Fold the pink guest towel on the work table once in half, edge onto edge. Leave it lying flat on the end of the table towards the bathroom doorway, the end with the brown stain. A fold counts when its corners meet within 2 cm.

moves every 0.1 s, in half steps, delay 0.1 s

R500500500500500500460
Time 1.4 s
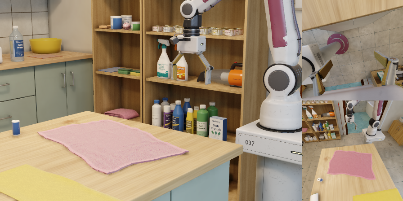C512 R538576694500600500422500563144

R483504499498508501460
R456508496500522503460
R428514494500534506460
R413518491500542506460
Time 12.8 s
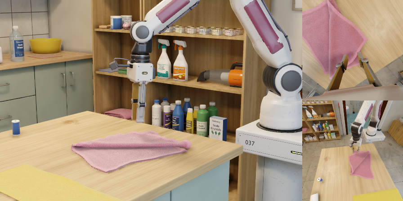C512 R488593629496600495467503594036

R417534573492530497500
R428540566495522497500
R446536547
R468526528500508500500
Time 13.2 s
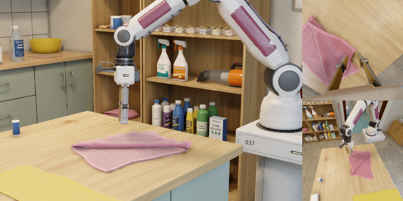C512 R475598640498600491483509598036

R485512513
R495504504
hold
hold
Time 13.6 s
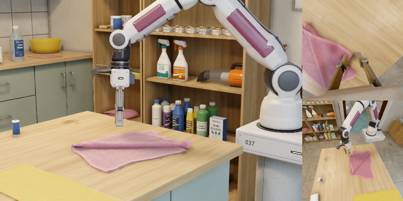C512 R473601643497600491486508599036

R501516502500498497500
R501530504
R501542504500498494500
R500542503
R498534501
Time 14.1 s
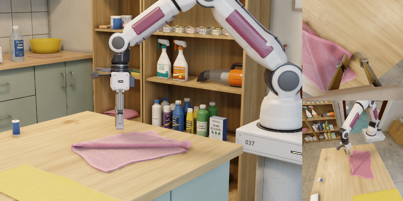C512 R473604643499600491485509598036

R498528501500500497500
hold
hold
hold
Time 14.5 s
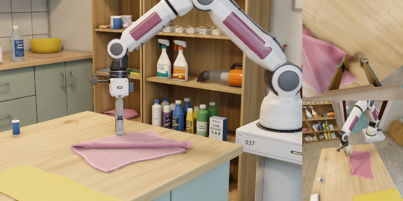C512 R473608644501600491485509598036

hold
hold
R500508500500500500464
hold
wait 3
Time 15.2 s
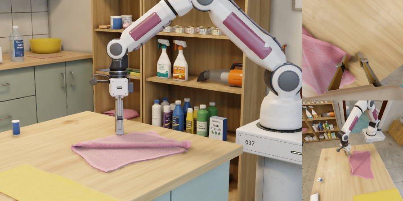C512 R472609644501600492485508599033

hold
hold
hold
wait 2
R501482492500500503500
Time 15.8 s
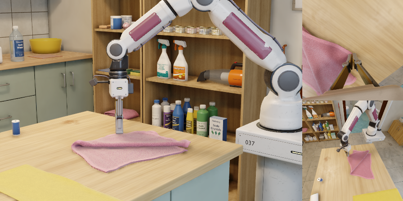C512 R472609643501600491485509599002

R501460480501500504500
R503432460501500510500
R502412442503500513500
R502404424503502516500
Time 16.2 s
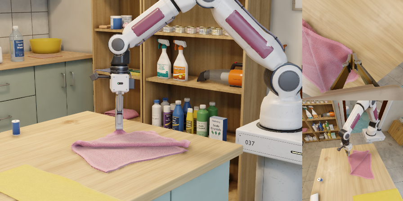C512 R473603640498600492485508599002

R502402408503502516500
R501410395503502516500
R502420384505502514500
R501434374505502514500
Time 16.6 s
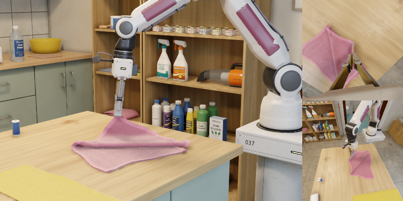C512 R473588626489599495486504599002

R502446368505502514500
R500456364506502516500
R501466361505504517500
R501476358505504517500
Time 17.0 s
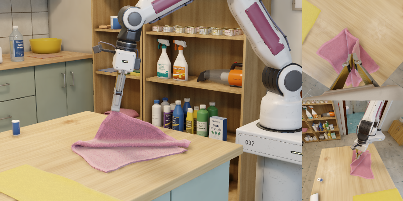C512 R473579605481598498487499599002

R501488358506504516500
R501504358506502516500
R500522364506502516500
R501534377505502514500
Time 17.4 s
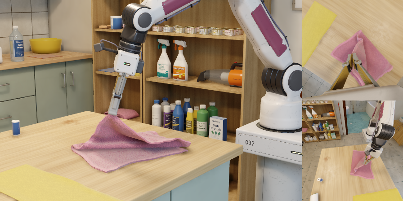C512 R473577582472596503489494599002

R501540395504502510500
R502532429
hold
hold
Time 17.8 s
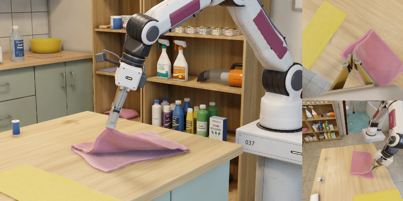C512 R473583567467594505491491599002

hold
hold
R500500500
hold
hold
R500500500501500502500
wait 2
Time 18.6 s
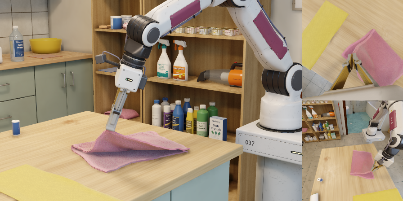C512 R473583566467594505491492599002

R500502497
R501510483
R501522467
R499540453502500499500
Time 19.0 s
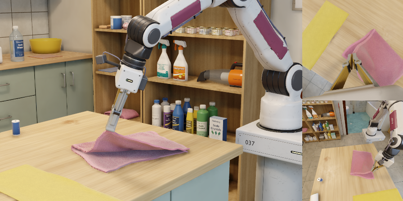C512 R473584565466594505491491599002

R498554449
R495568451503502497500
R494574457
R494574468503500497500
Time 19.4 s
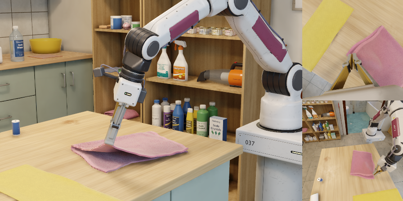C512 R473592557468594506491490599002

R496568477503500497500
R497558484503500497500
R499546490
R499530496502500499500
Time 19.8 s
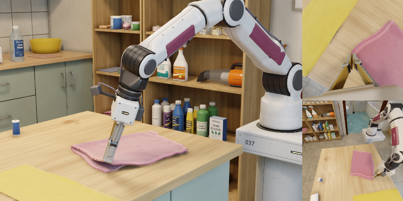C512 R472603553469595508491489599002

hold
hold
hold
R500500500
hold
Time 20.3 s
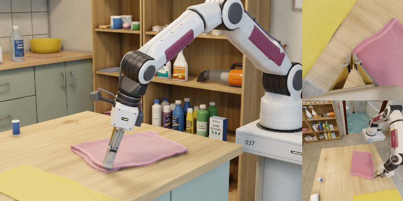C512 R472606553470595509491488599002

R500500500500500500534
hold
hold
hold
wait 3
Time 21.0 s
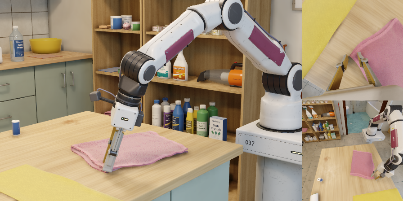C512 R472606553470595508491488599036

hold
R502488499
R502468496498500504500
R505442496497500505500
R511416501495500507500
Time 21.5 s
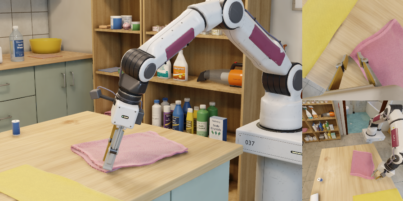C512 R472603552469595508491489599036

R526400512495498507500
R543392528
R557398541
R563414551
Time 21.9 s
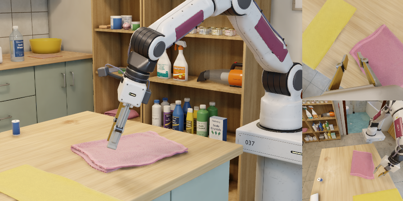C512 R477588555465594506491491599036

R554440543
R536466529
hold
hold
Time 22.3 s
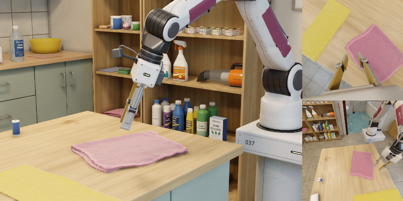C512 R484578561465593505491491599036

hold
hold
hold
hold
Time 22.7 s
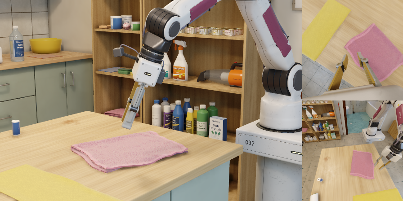C512 R485578561465594506491491599036

hold
hold
hold
hold
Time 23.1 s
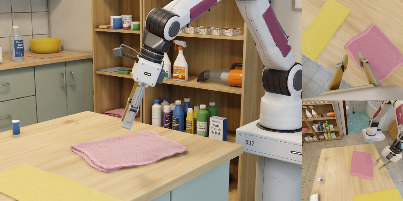C512 R485578561465594506491491599036

done
